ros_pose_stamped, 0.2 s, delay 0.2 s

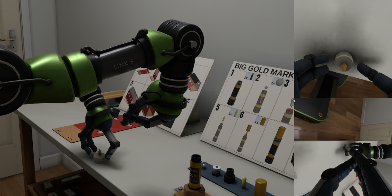R 514 -103 972, -28 66 -69, -27 64 72, 0, tips 0 23 139, 12 21 156, -12 22 157. L 490 98 818, 0 0 -100, 40 -92 0, 51, tips 0 35 132, 12 -34 133, -12 -34 133. Base. Camera 199 -777 1236, 44 86 -26, 89 -45 2
right_pose: {position: {x: 0.5141, y: -0.1030, z: 0.9723}, orientation: {x: 0.185, y: -0.901, z: -0.385, w: 0.077}}
right_gripper: {position: 0.0000}
right_thumb: {thumb_x: 0.0000, thumb_y: 0.0225, thumb_z: 0.1389}
right_index: {index_x: 0.0115, index_y: 0.0215, index_z: 0.1565}
right_middle: {middle_x: -0.0115, middle_y: 0.0219, middle_z: 0.1567}
left_pose: {position: {x: 0.4899, y: 0.0981, z: 0.8180}, orientation: {x: -0.979, y: -0.202, z: 0.002, w: 0.001}}
left_gripper: {position: 0.0512}
left_thumb: {thumb_x: 0.0000, thumb_y: 0.0346, thumb_z: 0.1318}
left_index: {index_x: 0.0115, index_y: -0.0336, index_z: 0.1331}
left_middle: {middle_x: -0.0115, middle_y: -0.0337, middle_z: 0.1331}
base: {forward: 0.0000, left: 0.0000, turn_left: 0.000}

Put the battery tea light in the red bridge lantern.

right_pose: {position: {x: 0.5142, y: -0.1028, z: 0.9723}, orientation: {x: 0.185, y: -0.901, z: -0.385, w: 0.077}}
right_thumb: {thumb_x: 0.0000, thumb_y: 0.0306, thumb_z: 0.1326}
right_index: {index_x: 0.0115, index_y: 0.0155, index_z: 0.1556}
right_middle: {middle_x: -0.0115, middle_y: 0.0152, middle_z: 0.1560}
left_pose: {position: {x: 0.4898, y: 0.0975, z: 0.7998}, orientation: {x: -0.979, y: -0.203, z: 0.000, w: 0.000}}
left_thumb: {thumb_x: 0.0000, thumb_y: 0.0348, thumb_z: 0.1322}
left_index: {index_x: 0.0115, index_y: -0.0334, index_z: 0.1335}
left_middle: {middle_x: -0.0115, middle_y: -0.0340, middle_z: 0.1332}
